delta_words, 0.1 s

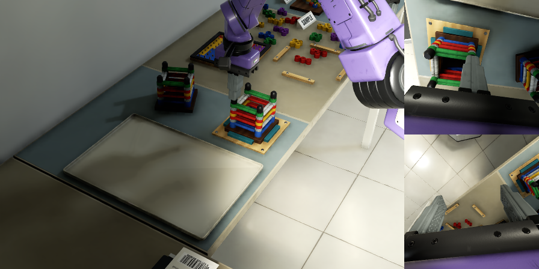R 390 580 1130, 0 100 0, -88 0 -48, 94. L 79 723 1083, -1 100 0, -84 -1 54, 0. Base. Camera 1622, 0 62 79, 100 0 0

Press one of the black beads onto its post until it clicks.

R left 2 down 1 away 2 tipaway 0 L down 8 tipaway 0 open 1
